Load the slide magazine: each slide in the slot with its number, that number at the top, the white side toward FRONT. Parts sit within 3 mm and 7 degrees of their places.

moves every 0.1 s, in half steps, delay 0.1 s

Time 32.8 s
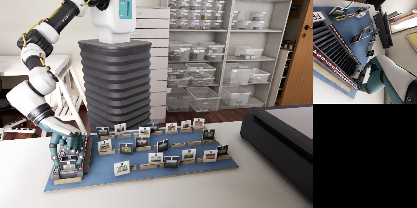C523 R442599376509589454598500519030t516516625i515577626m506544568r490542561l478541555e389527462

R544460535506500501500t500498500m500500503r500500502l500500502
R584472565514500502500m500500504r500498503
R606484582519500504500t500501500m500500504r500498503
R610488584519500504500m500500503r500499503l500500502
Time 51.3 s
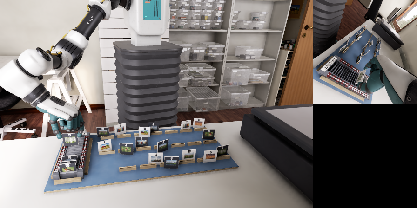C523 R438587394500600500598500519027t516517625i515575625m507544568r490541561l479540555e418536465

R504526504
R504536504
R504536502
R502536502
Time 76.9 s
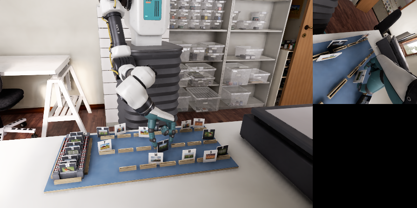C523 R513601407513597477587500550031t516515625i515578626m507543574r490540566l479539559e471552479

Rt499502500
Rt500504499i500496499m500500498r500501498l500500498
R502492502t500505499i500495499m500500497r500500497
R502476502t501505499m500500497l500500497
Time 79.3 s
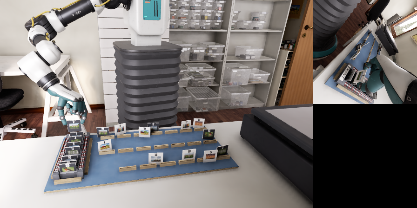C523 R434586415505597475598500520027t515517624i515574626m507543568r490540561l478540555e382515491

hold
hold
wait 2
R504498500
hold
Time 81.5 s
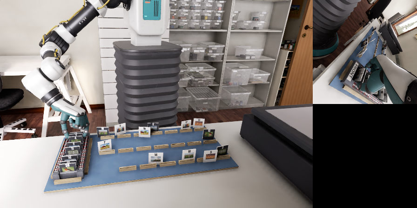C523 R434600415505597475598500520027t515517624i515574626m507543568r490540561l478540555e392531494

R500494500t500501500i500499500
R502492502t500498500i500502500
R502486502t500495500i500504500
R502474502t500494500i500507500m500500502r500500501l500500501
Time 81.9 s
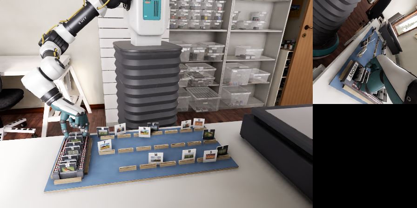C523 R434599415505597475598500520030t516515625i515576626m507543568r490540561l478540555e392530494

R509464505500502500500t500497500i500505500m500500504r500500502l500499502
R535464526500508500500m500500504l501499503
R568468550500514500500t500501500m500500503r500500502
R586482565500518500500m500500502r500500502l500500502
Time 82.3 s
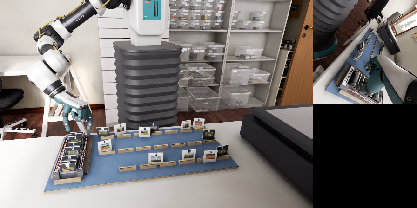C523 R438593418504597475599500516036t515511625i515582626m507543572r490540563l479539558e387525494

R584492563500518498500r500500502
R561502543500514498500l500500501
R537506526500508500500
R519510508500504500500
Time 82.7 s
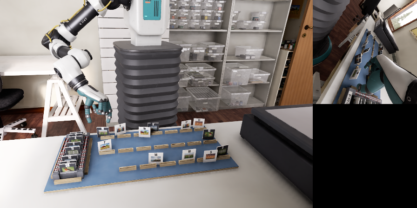C523 R453592429501597474600500505035t516512625i515582626m507543574r490540565l479539559e389530505

R510510499
R507506495
R506502495
hold
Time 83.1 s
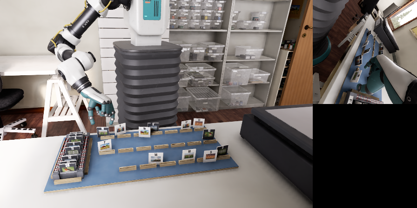C523 R454594429501597474600500504035t516512625i515582626m507543574r490540565l479539559e394535508

hold
hold
hold
R504514500
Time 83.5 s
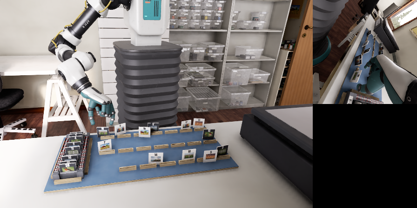C523 R455594429501597474600500504035t516512625i515582626m507543574r490540565l479539559e394536508

R504530500
R504532500
R504522502t500505500i500496500
R502512502
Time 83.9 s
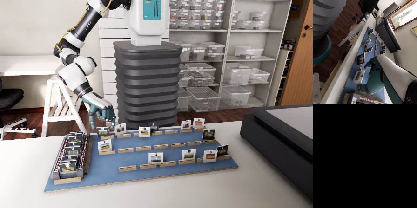C523 R455599429501597474600500504035t516512625i515582626m507543574r490540565l479539559e398540509

Ri500495500
Rt500504500i500495500
Ri500495499
Rt499504499i500495499m500500498r500500498l500500498
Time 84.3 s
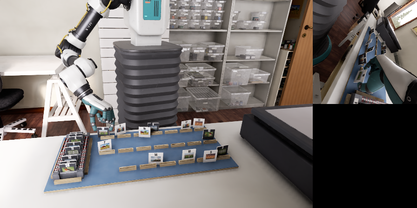C523 R455601429501597474600500504028t516517625i515576626m507543574r490540565l479539559e400541510

R502494500t500505499i501495499m500500497r500500497
R502478500m500500497l500500497
R502458498m500500497r500500498
R502436496i500496500r499501498l500501498
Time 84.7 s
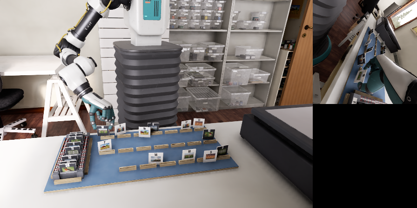C523 R455598429501597474600500504027t515517624i516575625m507543571r490540563l478539557e399540509

R498426486
R488440449500494500500
R475468408500488500500
R468486383500484500500
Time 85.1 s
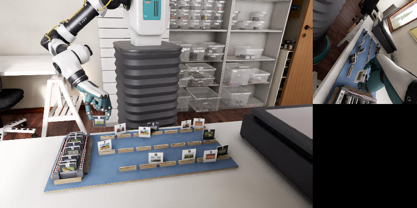C523 R453586422502597474600500507027t515518624i515576626m507543569r490541561l478540555e390530501

R467494375500486500500
R468496377500488500500
R468496383500490502500
R472496395
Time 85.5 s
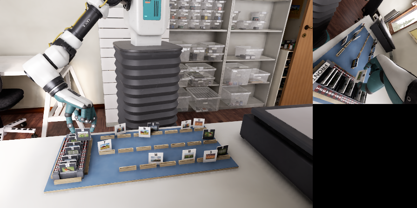C523 R445585397505597475599499516027t515518624i515576626m507543569r490541561l478540555e404537483

R478498414498496502500
R483498440
R490498465
R496502486
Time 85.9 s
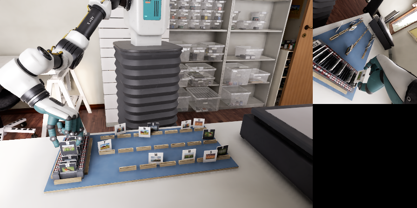C523 R441585380505597475598500519027t515518624i515576626m507543569r490541561l478540555e418536464

R504504496500500500500
R506504499
R504500498
R502498500
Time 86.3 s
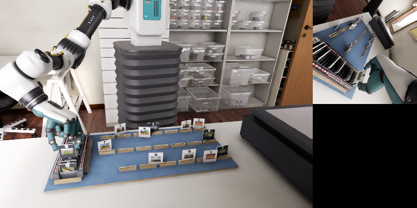C523 R441587378505597475598500519027t515518624i515576626m507543569r490541561l478540555e421535461

hold
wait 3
R500496504
hold
hold
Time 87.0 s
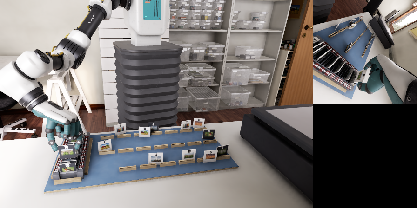C523 R441587378505597475598500519027t515518624i515576626m507543569r490541561l478540555e422535461

R500494504
hold
hold
R500512504
R500528504
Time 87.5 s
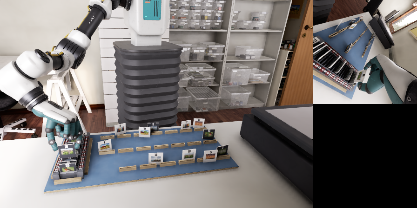C523 R441587379505597475598500519027t515518624i515576626m507543569r490541561l478540555e421535461

R500536504
R500536502498500500500
R502534502
R502532504
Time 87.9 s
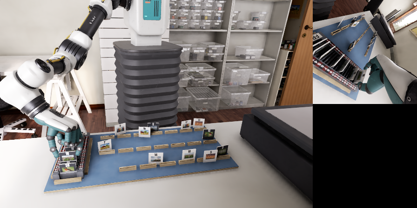C523 R441594379505597475598500519027t515518624i515576626m507543569r490541561l478540555e424536461

R502522504
R500512504
R500502502
Rt502504500i500495499m500501499
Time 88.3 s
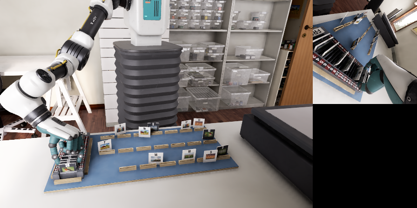C523 R441600379505597474598500519027t515518624i515576626m507543569r490541561l478540555e426536460

hold
hold
Rt500503500i500498500
R500494504t499500500i500501500m500499501
R500490504t499498500i500503500
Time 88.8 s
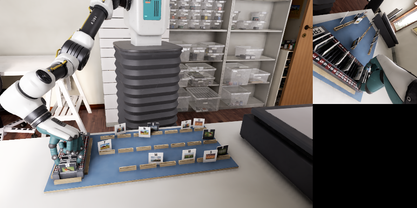C523 R441600379505596474598500519028t516517625i515575625m507544568r490541561l478540555e426536460

R500486502t499496500i500504500
R502474502t500495500i500505500
R507462507t500497500m500500501r500500501l500500501
R528462531504504502500m500500503r500500502l501499502
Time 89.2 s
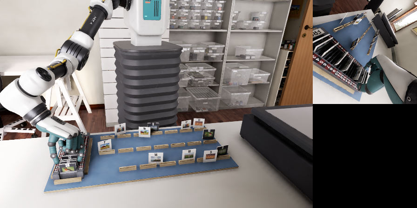C523 R441598379505597474598500519033t515514625i515579625m507543569r490541561l478540555e425536460

R555470558510508503500m500500504l501499503
R576480580512514503500r500500502
R587486589514522500500m500500502r500500502l500500502
R591494592516528500500t499500500r500500502
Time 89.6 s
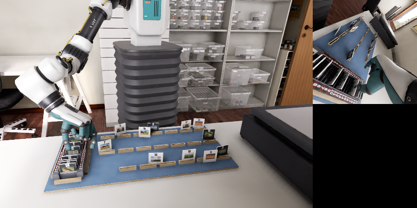C523 R450592389502598479599501514035t516512625i515581625m507543573r490541563l479539558e421542471

R591496590516532498500
R591496590516540498500r500499501
R589496588514544498500
R582496583514546496500
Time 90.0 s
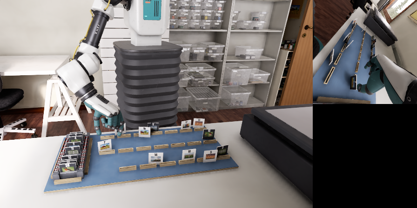C523 R469591408499600490600500490035t515512625i515582625m507543574r490541565l478539559e426553488

R573498574512546497500
R553498554510536497500
R534498534506524497500
R516498516
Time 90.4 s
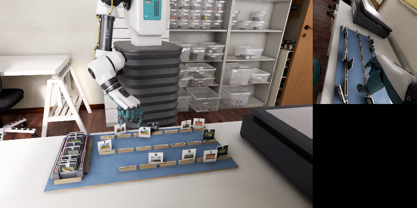C523 R483591423500600499592500460035t515512625i515582625m507543574r490540566l478539559e443560506

R505498506502504500500
hold
R502498500
hold
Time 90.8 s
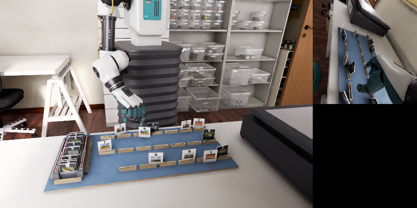C523 R485591425500600500589500455035t515512625i515582625m507543574r490540566l478539559e446561509

B500503504
B499510516
B496521533
B494531548
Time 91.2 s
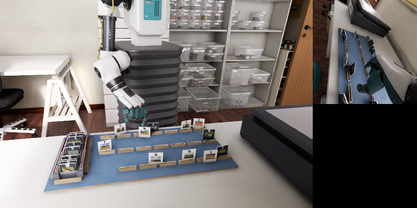C523 R488591426501600501590500457035t515512625i515582625m507543574r490540566l478539559e449561508

B493538559
B493542566
B492543567
B492541564
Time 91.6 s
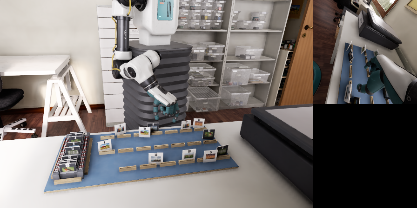C523 R521591435500600500596500473035t515512625i515582625m507543574r490540566l478539559e468561509

B493535556
B495528544
B497518529
hold
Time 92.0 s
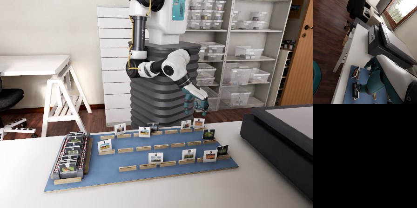C523 R550591449500600500599500490035t515512625i515582625m507543574r490540566l478539559e484561512

hold
hold
hold
hold
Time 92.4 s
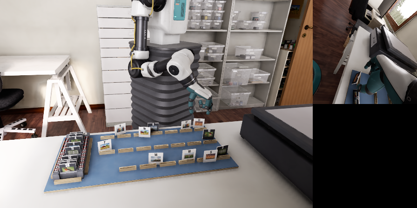C523 R553591450500600501600500492035t515512625i515582625m507543574r490540566l478539559e486561513

hold
hold
hold
hold
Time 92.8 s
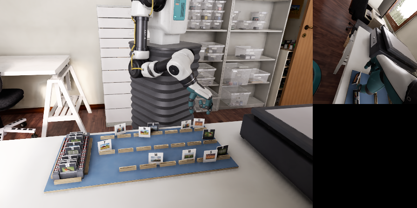C523 R553591451500600500600500492035t515512625i515582625m507543574r490540566l478539559e487561513

hold
hold
hold
hold
hold
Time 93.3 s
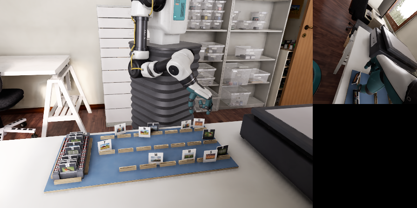C523 R553591450500600500600500492035t515512625i515582625m507543574r490540566l478539559e486561513

R504512502
R506528503
R504534504
R502530502
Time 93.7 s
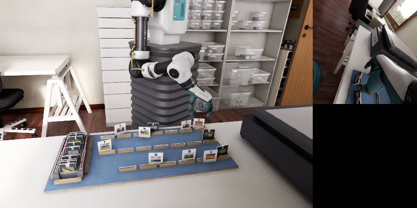C523 R554595451500600501600500492035t515512625i515582625m507543574r490540566l478539559e487561514

R500524502
R500520502t500505500i500495500
R502510502
Ri500495500
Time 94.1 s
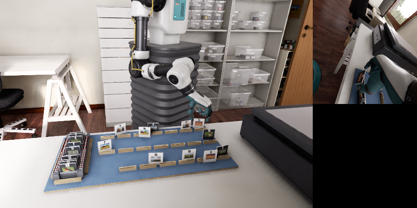C523 R554600451500600501600500492032t515514625i515579625m507543574r490540566l478539559e487561515

Rt500504500i500496500
Ri501495499m500500499r500500499
Rt501504499m500500498r500501498l501500498
R500494500t501505499i501495499m500500497r500500497
R500476500i500496500m500500497r500500497l501500497
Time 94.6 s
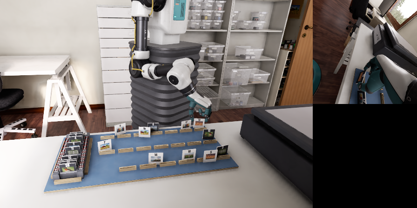C523 R554600451500600500600500492028t515517625i515575625m507543573r490540565l478539559e487561515

R500456500m500500497r500500497
R500432500498502500500t500504500r500501498l500501498
R492422497500508500500
R459440479500530500500
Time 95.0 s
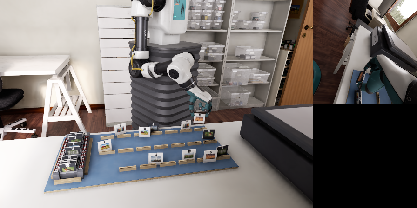C523 R554592450500600500600500491027t515517624i515575625m507543569r490540561l479540556e487561514

R425472460500554500500
R406490452500566500500
R408496452500566500500
R414498454500564500500
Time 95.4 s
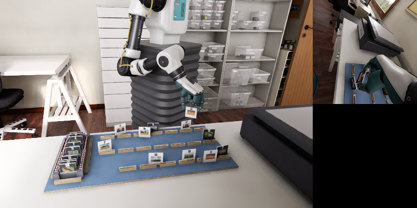C523 R540585443500600500592500460027t515517625i515575625m507543569r490541561l479540555e469558510

R418498455500564500500
R423498457500560500500
R423498459500558502500
R421498457500558502500
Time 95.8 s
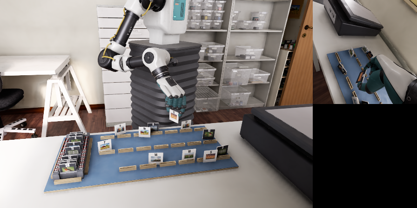C523 R522584434501600500565500424027t515517625i515575625m507543569r490541561l479540555e449549506

R423498457500560500500
R421500457500560500500
R419500457498562502500
R414498454498566502500
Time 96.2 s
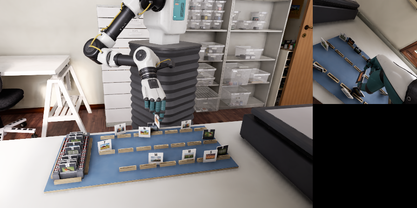C523 R505585425501600501528500404027t515517625i515575625m507543569r490541561l479540555e436537500

R410498450500568500500
R399496443500576500500
R392498440500580500500
R388498438500584500500
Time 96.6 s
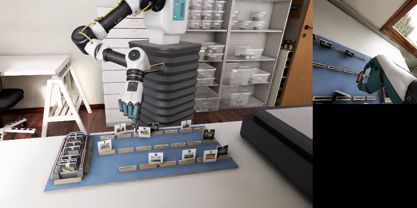C523 R486585414500600500480500402027t515517625i515575625m507543569r490541561l479540555e428523489

R386496439500586502500
R386494439500586502500
R388496440500584502500
R393496442500580500500
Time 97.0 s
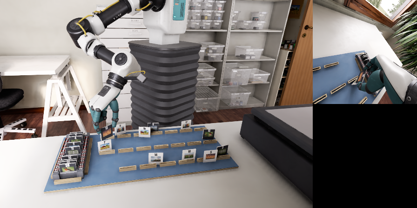C523 R462585401500600500428500431027t515517625i515575625m507543569r490541561l479540555e430517480

R408500450500570500500
R432500466500552500500
R462502482500532500500
R483504496500516502500
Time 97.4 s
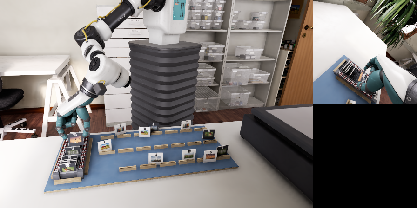C523 R442585390500600500403500474027t515517625i515575625m507543569r490541561l479540555e439524474

R494506503
R499506506500500500500
hold
R500500502
